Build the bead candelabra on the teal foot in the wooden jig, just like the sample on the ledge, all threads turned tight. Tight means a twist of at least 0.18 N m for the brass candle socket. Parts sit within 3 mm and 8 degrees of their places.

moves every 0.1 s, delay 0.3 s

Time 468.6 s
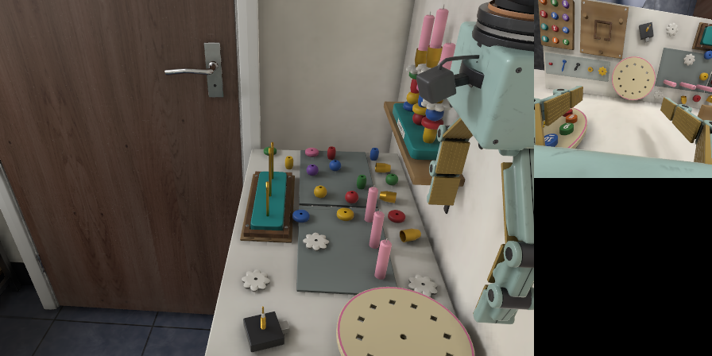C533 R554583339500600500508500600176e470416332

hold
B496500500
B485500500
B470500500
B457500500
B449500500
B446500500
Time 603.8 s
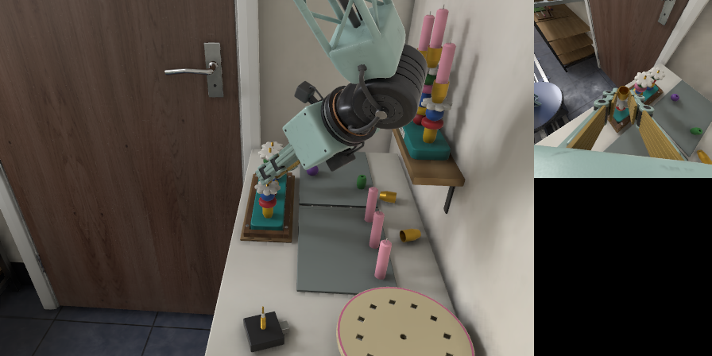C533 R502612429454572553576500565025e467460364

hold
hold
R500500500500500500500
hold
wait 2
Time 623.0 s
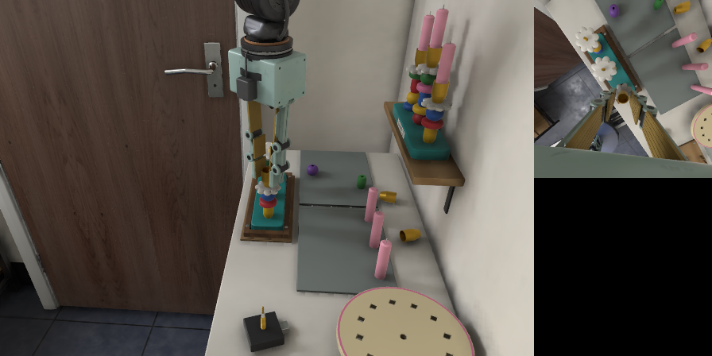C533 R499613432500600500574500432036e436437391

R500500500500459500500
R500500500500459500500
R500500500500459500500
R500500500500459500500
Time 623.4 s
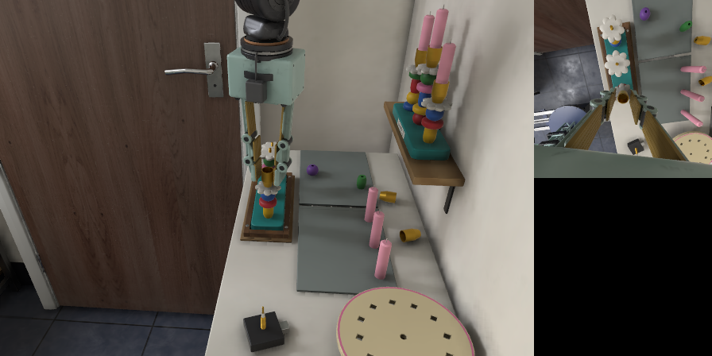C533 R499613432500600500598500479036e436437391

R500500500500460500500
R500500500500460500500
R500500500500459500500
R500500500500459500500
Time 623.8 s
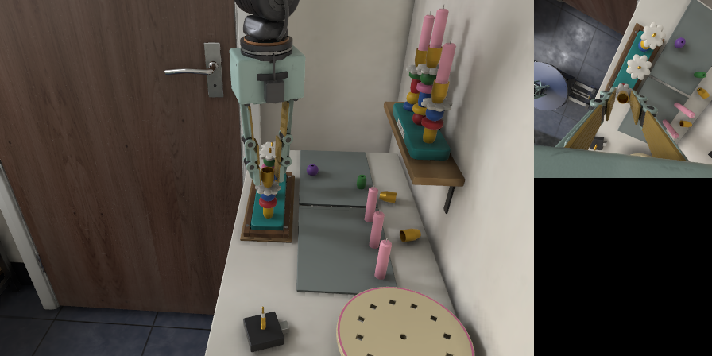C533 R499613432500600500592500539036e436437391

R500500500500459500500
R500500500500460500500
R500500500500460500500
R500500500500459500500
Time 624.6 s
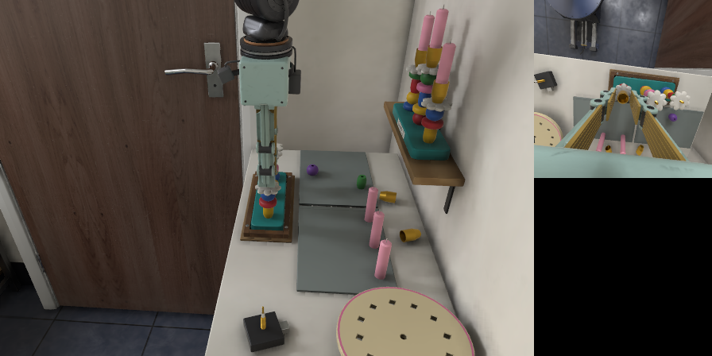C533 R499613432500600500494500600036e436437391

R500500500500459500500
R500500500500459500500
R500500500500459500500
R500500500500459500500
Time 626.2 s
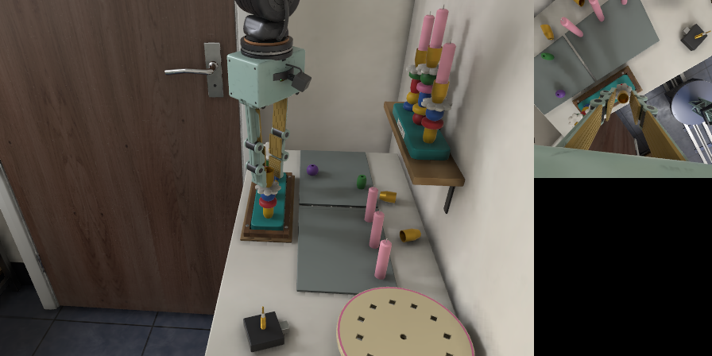C533 R499612432500600500449500414036e436437391

R500500500500460500500
R500500500500459500500
R500500500500464499464
R500500500500479499500
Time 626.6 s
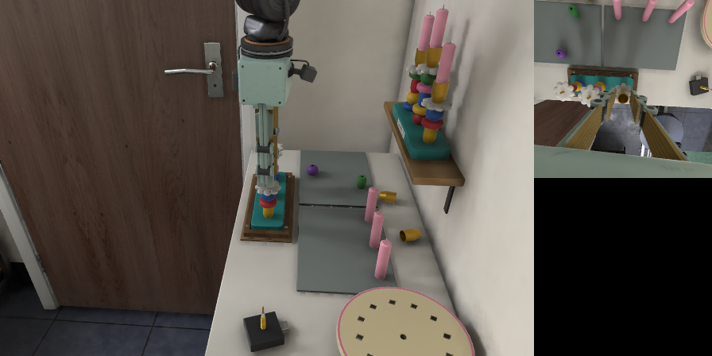C533 R499612432500600500499500400036e436437391

R500500500500497500500
R500500500500519501500
R500500500500535500500
R500500500500541500500
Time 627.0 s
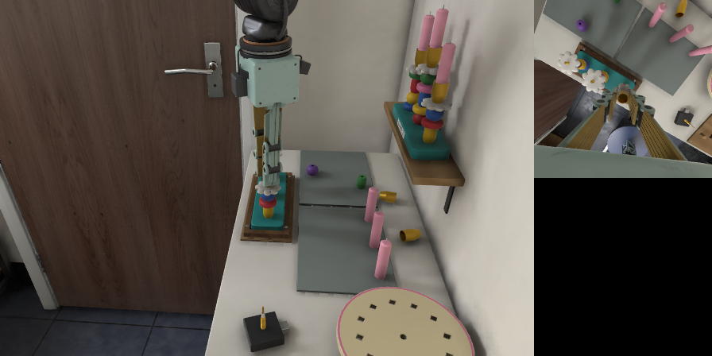C533 R499612432500600500532500405026e435437391

R500500500500541500500
R500500500500541500500
R500500500500541500500
R500500500500541500500
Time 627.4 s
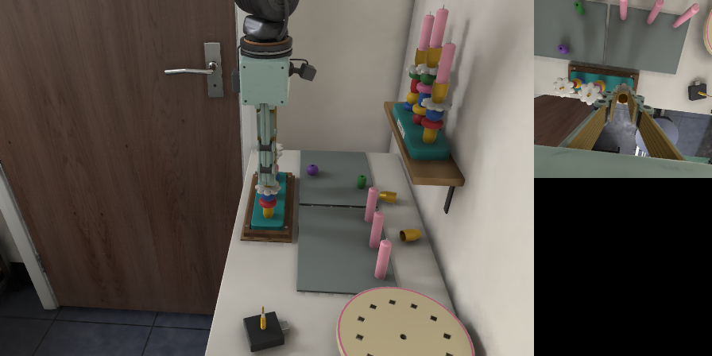C533 R499612432500600500469500405025e436437391

R500500500500541500500
R500500500500540500500
R500500500500540500500
R500500500500541500500
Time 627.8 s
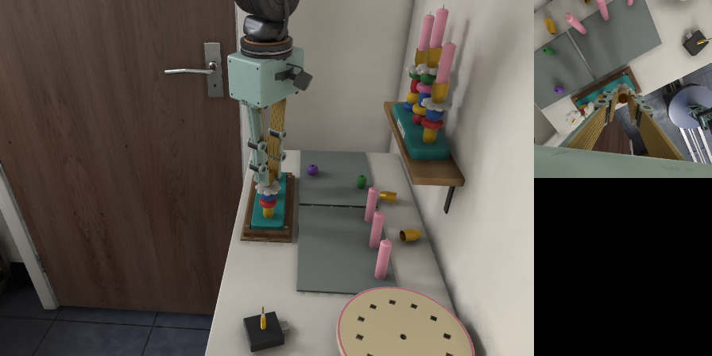C533 R499613432500600500424500435025e436437391

R500500500500541500500
R500500500500541500500
R500500500500541500500
R500500500500540500500
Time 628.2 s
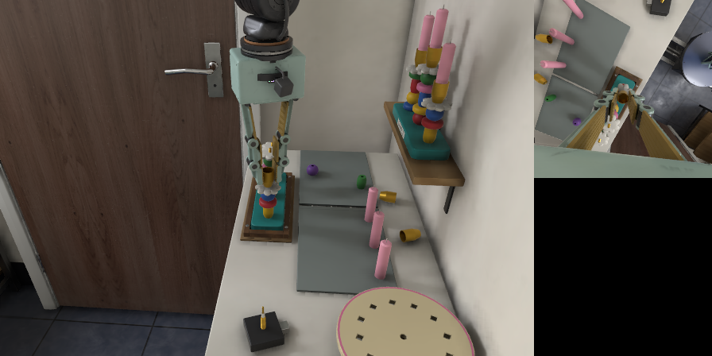C533 R499613432500600500400500490025e436437391

R500500500500540500500
R500500500500541500500
R500500500500541500500
R500500500500541500500
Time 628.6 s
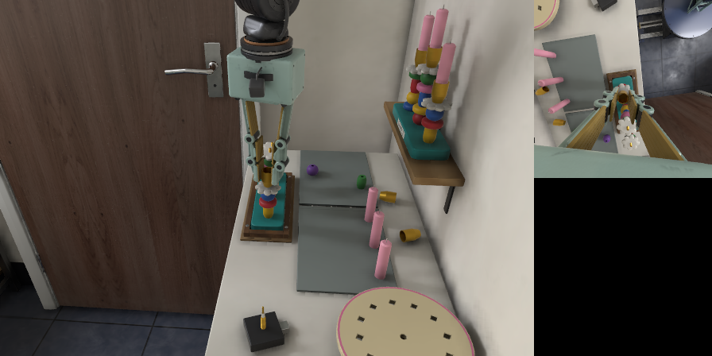C533 R499613432500600500413500549025e436437391

R500500500500541500500
R500500500500541500500
R500500500500540500500
R500500500500540500500
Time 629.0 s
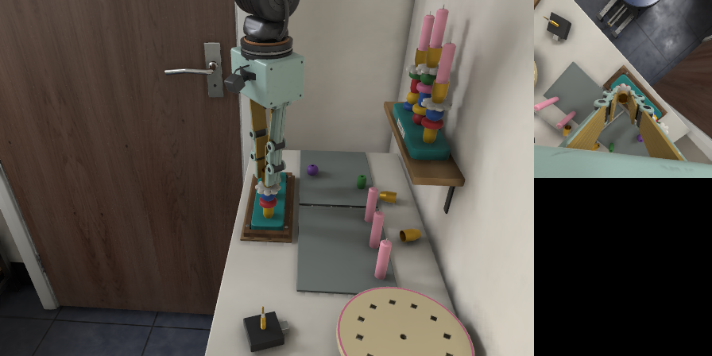C533 R499613432500600500458500591025e436437391

R500500500500541500500
R500500500500541500500
R500500500500541500500
R500500500500541500500
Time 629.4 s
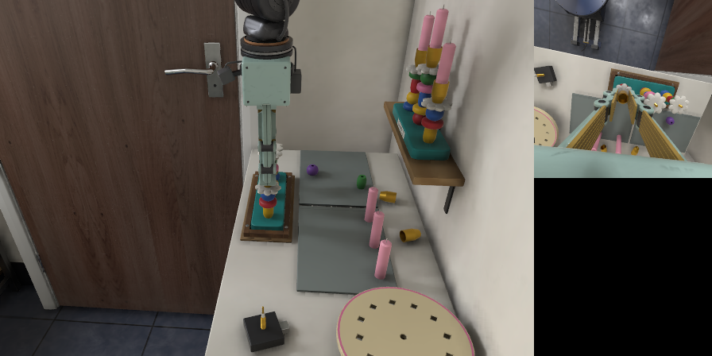C533 R499613432500600500517500598025e436437391

R500500500500541500500
R500500500500540500500
R500500500500540500500
R500500500500541500500
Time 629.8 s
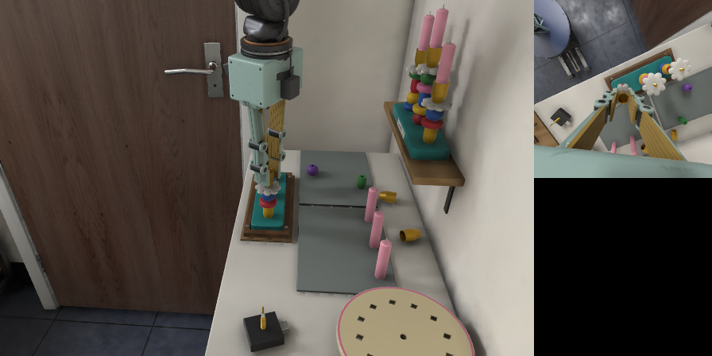C533 R499613432500600500571500570025e436437391

R500500500500541500500
R500500500500541500500
R500500500500541500500
R500500500500541500500
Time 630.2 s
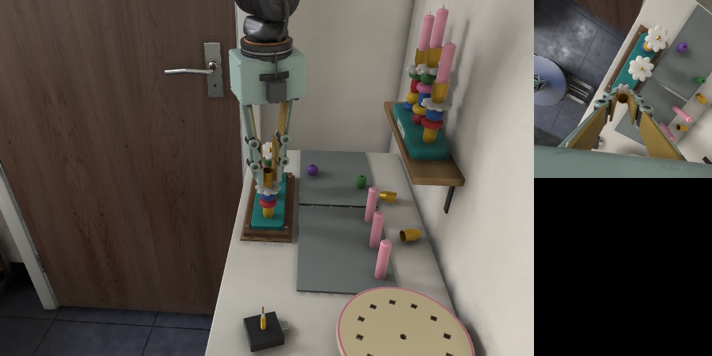C533 R499613432500600500599500517025e436437391

R500500500500541500500
R500500500500540500500
R500500500500533500511
R500500500500518500500
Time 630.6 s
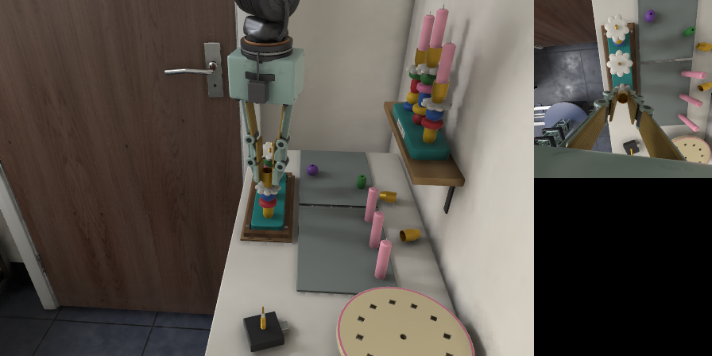C533 R499613432500600500586500450025e436437391

R500500500500506500500
hold
hold
hold
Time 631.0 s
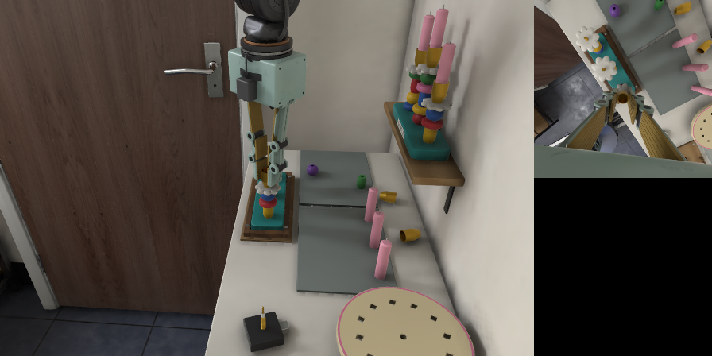C533 R499613432500600500572500430036e436437391

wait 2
R500500500500483500500
R500500500500466500500
R500500500500459500500
R500500500500459500500
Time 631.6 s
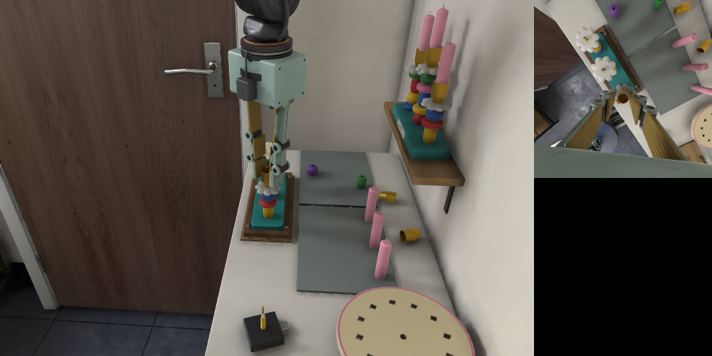C533 R499613432500600500583500444036e436437391

R500500500500460500500
R500500500500460500500
R500500500500459500500
R500500500500459500500
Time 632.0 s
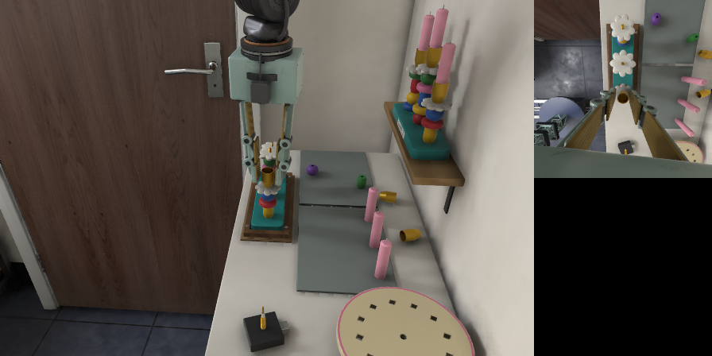C533 R499613432500600500600500494036e436437391

R500500500500459500500
R500500500500459500500
R500500500500459500500
R500500500500460500500
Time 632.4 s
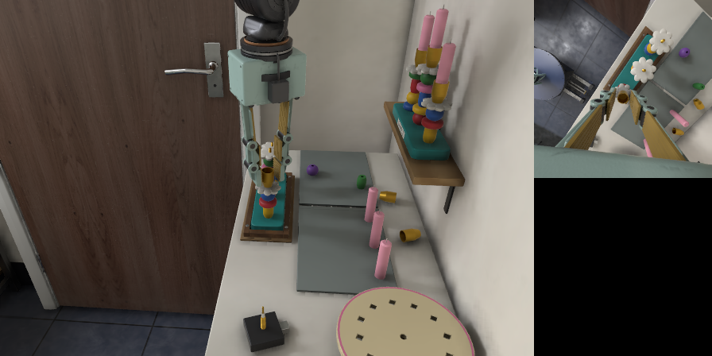C533 R499613432500600500585500553036e436437391

R500500500500460500500
R500500500500459500500
R500500500500459500500
R500500500500460500500
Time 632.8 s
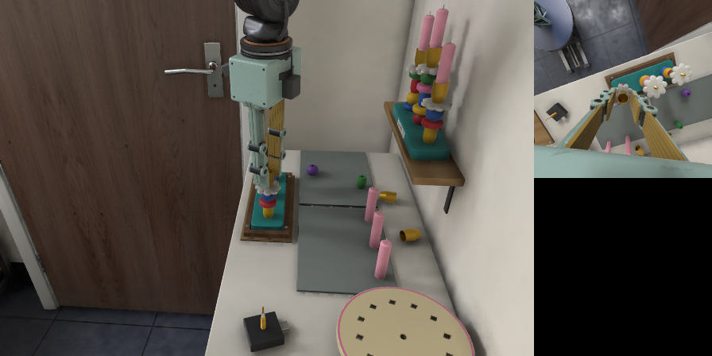C533 R499613432500600500532500595036e436437391

R500500500500460500500
R500500500500459500500
R500500500500459500500
R500500500500459500500
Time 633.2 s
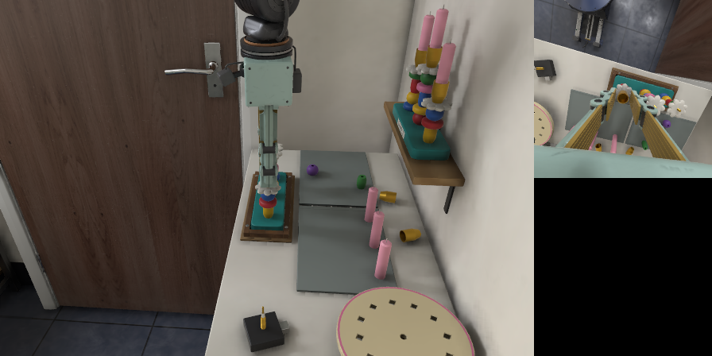C533 R499613432500600500471500596036e436437391

R500500500500459500500
R500500500500460500500
R500500500500460500500
R500500500500459500500
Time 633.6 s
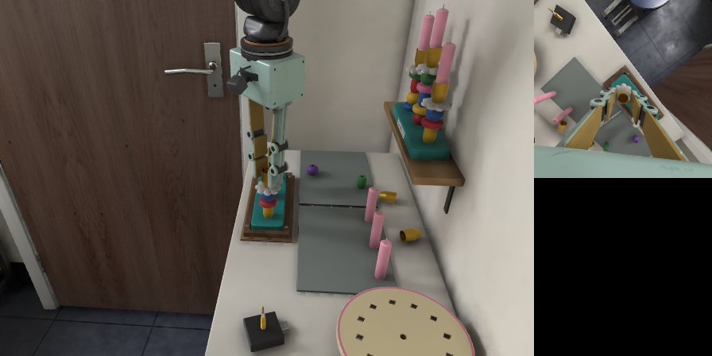C533 R499613432500600500421500561036e436437391

R500500500500459499500
R500500500500459499500
R500500500500459500500
R500500500500460500500
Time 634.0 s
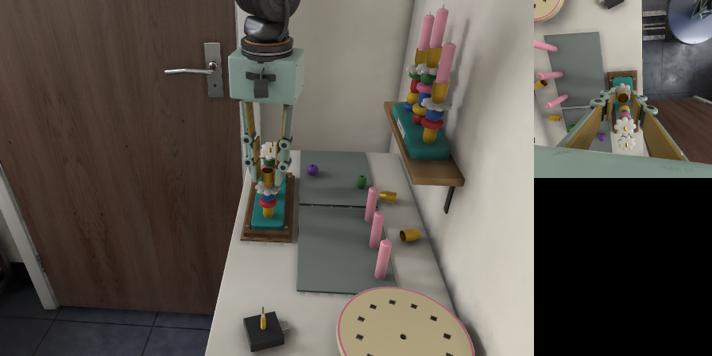C533 R499613432500600500401500512036e436437391

R500500500500460500500
R500500500500459500500
R500500500500459500500
R500500500500460500500
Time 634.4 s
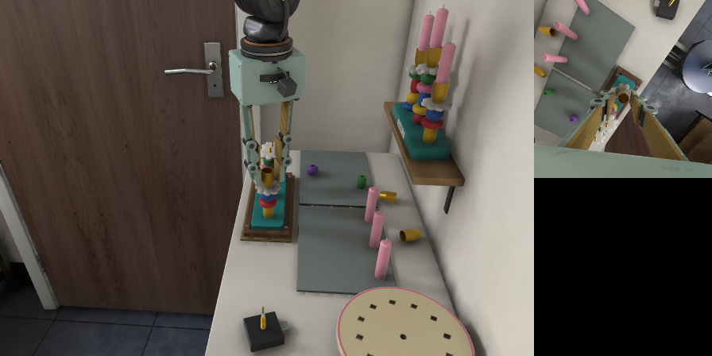C533 R499613432500600500412500453036e436437391

R500500500500460500500
R500500500500459500500
R500500500500459500500
R500500500500460500500
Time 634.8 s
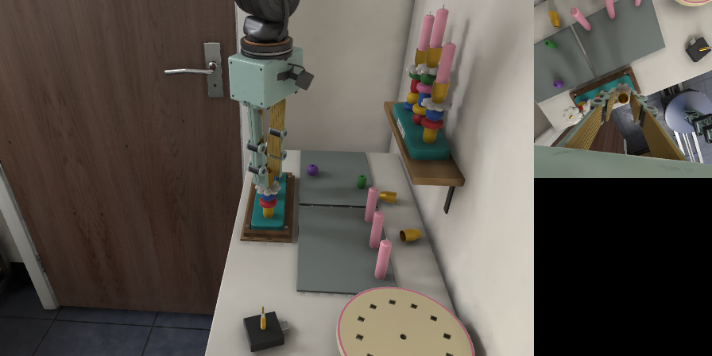C533 R499613432500600500462500407036e436437391

R500500500500460500500
R500500500500464500464
R500500500500478500500
R500500500500497500500
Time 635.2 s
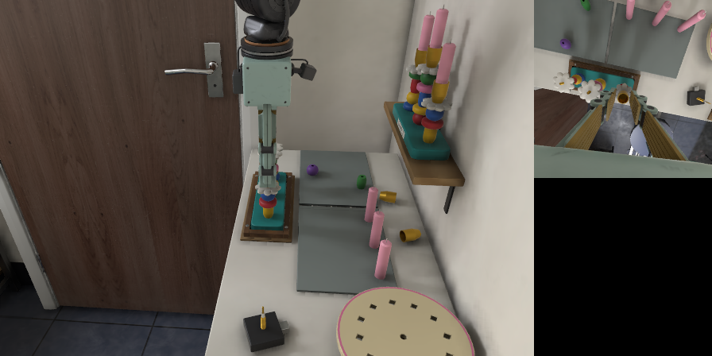C533 R499613432500600500515500401036e436437391

R500500500500519500500
R500500500500535500500
R500500500500541500500
R500500500500541500500
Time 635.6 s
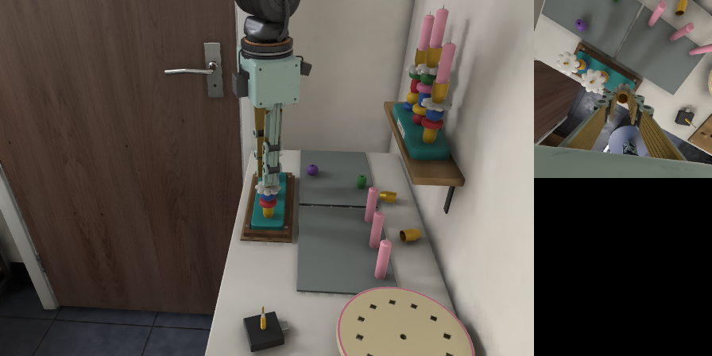C533 R499613432500600500522500403025e436437391

R500500500500541500500
R500500500500541500500
R500500500500541500500
R500500500500541500500
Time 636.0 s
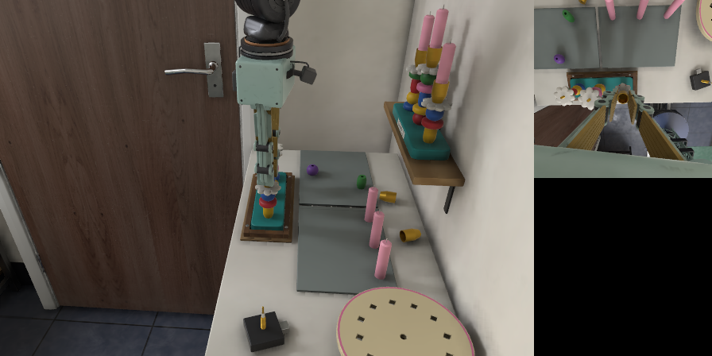C533 R499613432500600500462500408025e436437391

R500500500500541500500
R500500500500541500500
R500500500500540500500
R500500500500540500500
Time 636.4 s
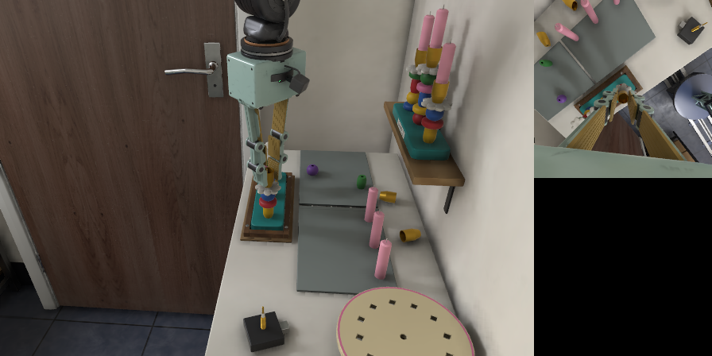C533 R499613432500600500415500447025e436437391

R500500500500541500500
R500500500500541500500
R500500500500541500500
R500500500500541500500
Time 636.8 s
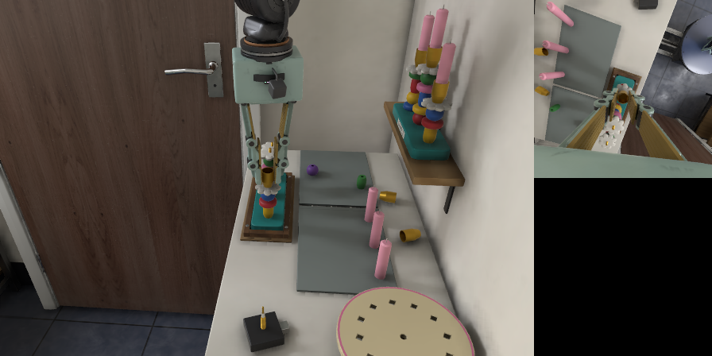C533 R499613432500600500400500506025e436437391

R500500500500540500500
R500500500500540500500
R500500500500541500500
R500500500500541500500
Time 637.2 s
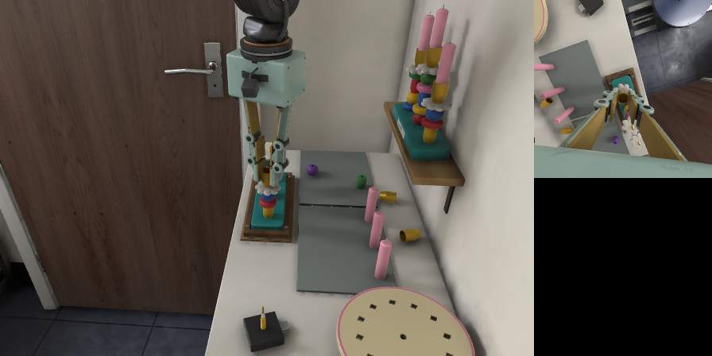C533 R499613432500600500421500562025e436437391

R500500500500541500500
R500500500500541500500
R500500500500541500500
R500500500500541500500
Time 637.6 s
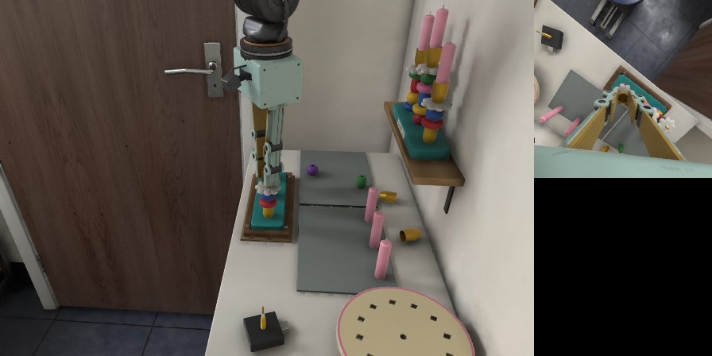C533 R499613432500600500472500596025e436437391

R500500500500540500500
R500500500500540500500
R500500500500541500500
R500500500500541500500
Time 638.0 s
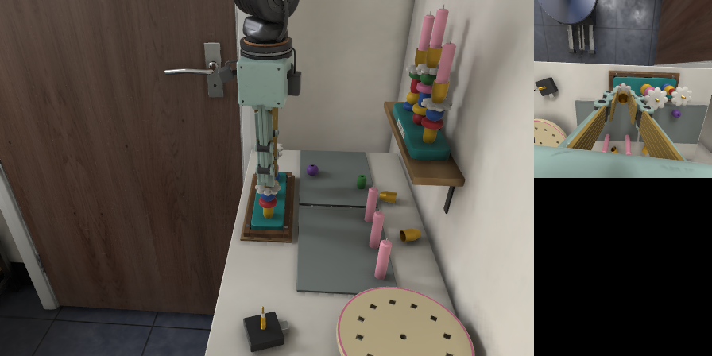C533 R499613432500600500532500595025e436437391

R500500500500541500500
R500500500500541500500
R500500500500541500500
R500500500501541500500
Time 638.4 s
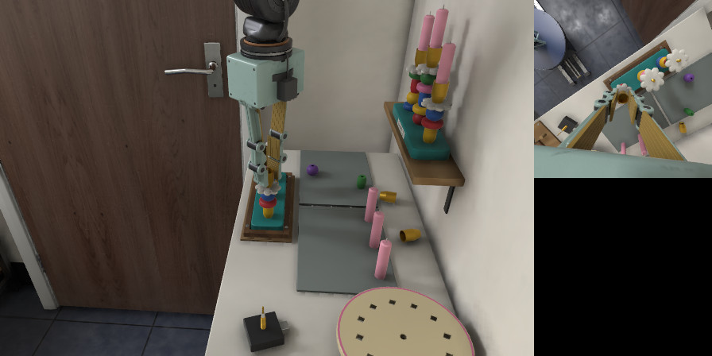C533 R499613432500600500581500559025e436437391

R500500500501540500500
R500500500500540500500
R500500500500541500500
R500500500500541500500
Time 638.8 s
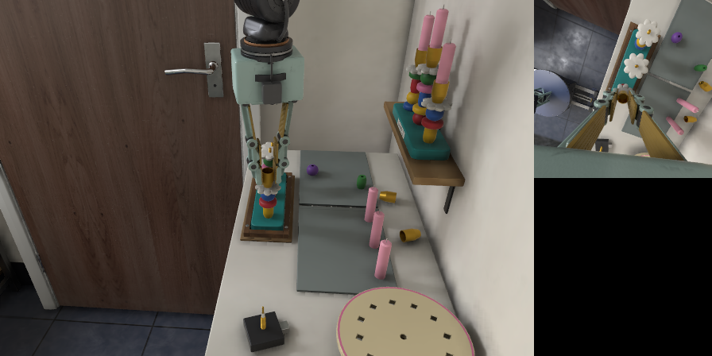C533 R499613432500600500600500494025e436437391

R500500500500541500500
R500500500500533500511
R500500500500518500500
R500500500500506500500
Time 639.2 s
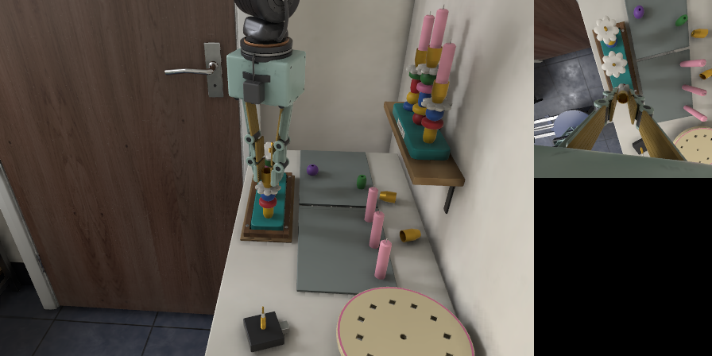C533 R499613432500600500578500438025e436437391

hold
hold
hold
hold
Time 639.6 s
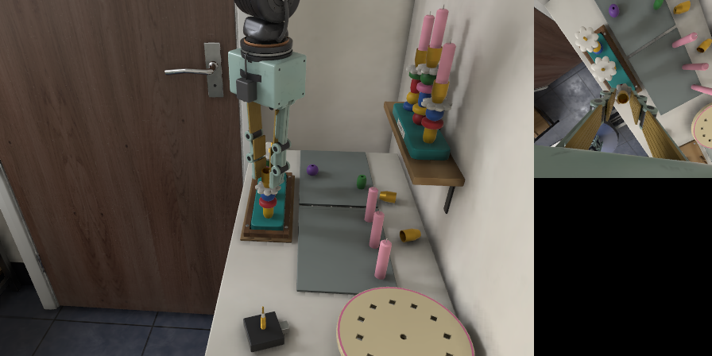C533 R499613432500600500572500430036e436437391

R500500500500483500500
R500500500500466500500
R500500500500459500500
R500500500500459500500
R500500500500459500500
R500500500500459500500
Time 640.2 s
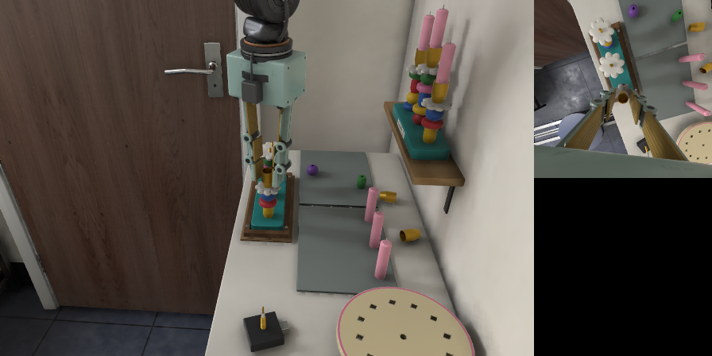C533 R499613432500600500596500471036e436437391

R500500500500459500500
R500500500500459500500
R500500500500459500500
R500500500500460500500
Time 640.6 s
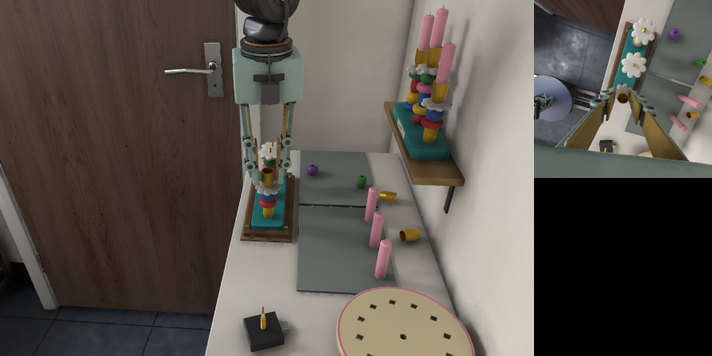C533 R499613432500600500597500525036e436437391

R500500500500460500500
R500500500500459500500
R500500500500459500500
R500500500500460500500
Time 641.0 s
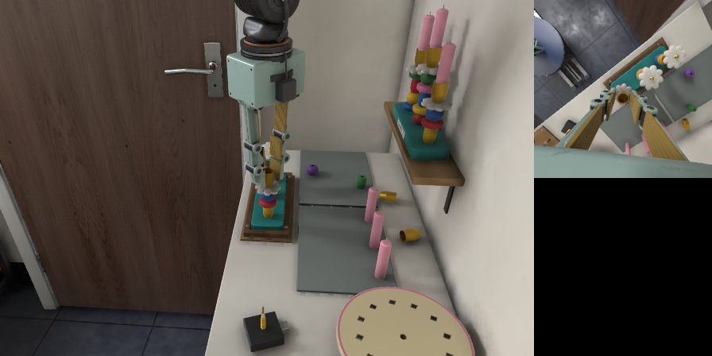C533 R499613432500600500565500576036e436437391

R500500500500460500500
R500500500500459500500
R500500500500459500500
R500500500500459500500
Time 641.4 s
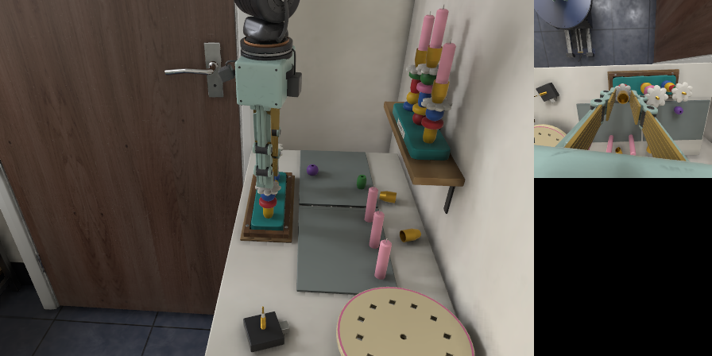C533 R499613432500600500509500600036e436437391

R500500500500460500500
R500500500500460500500
R500500500500459500500
R500500500500459500500
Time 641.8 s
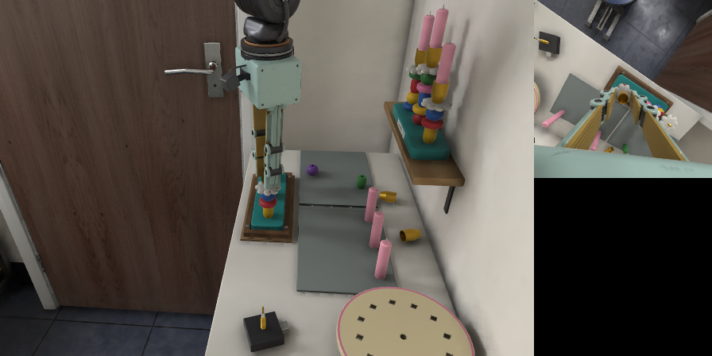C533 R499613432500600500450500587036e436437391

R500500500500459499500
R500500500500460499500
R500500500500460500500
R500500500500459500500
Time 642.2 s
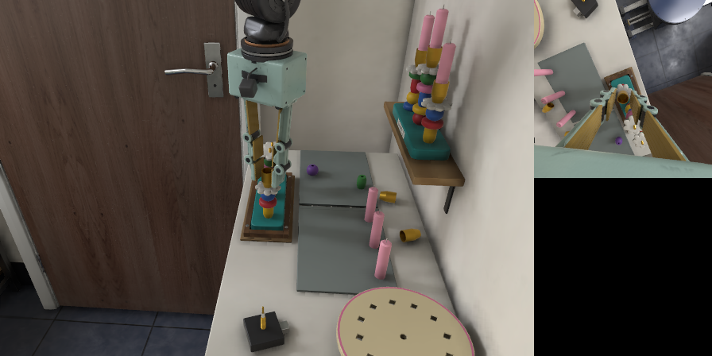C533 R499613432500600500409500542036e436437391

R500500500500459500500
R500499500500459500500
R500500500500459500500
R500500500500460500500
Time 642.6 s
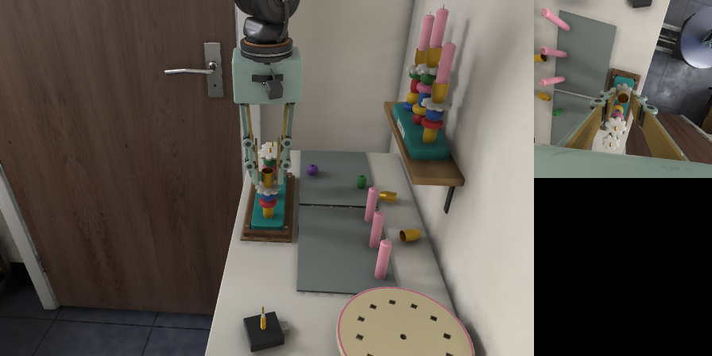C533 R499613432500600500402500482036e436437391

R500500500500460500500
R500500500500459500500
R500500500500459500500
R500500500500459500500
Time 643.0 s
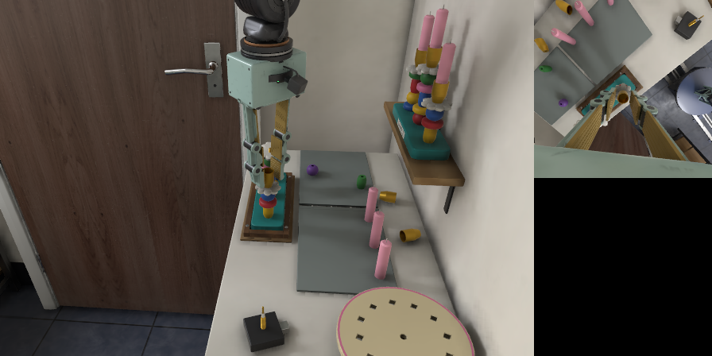C533 R499613432500600500430500428036e436437391

R500500500500460500500
R500500500500460500500
R500500500500459500500
R500500500500464500464
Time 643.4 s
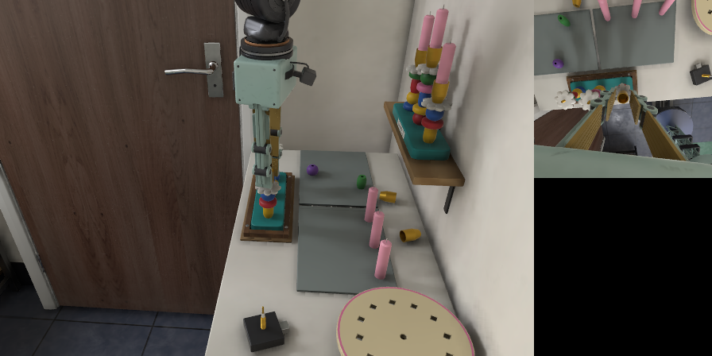C533 R499613432500600500484500401036e436437391

R500500500500479500500
R500500500500497500500
R501500500500519500500
R500500500500535500500
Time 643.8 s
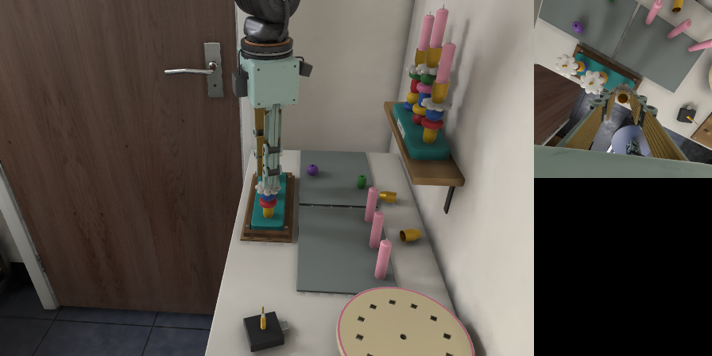C533 R499613432500600500533500406030e436437391

R500500500500541499500
R500500500500542499500
R501500500500542500500
R501500500501541500500
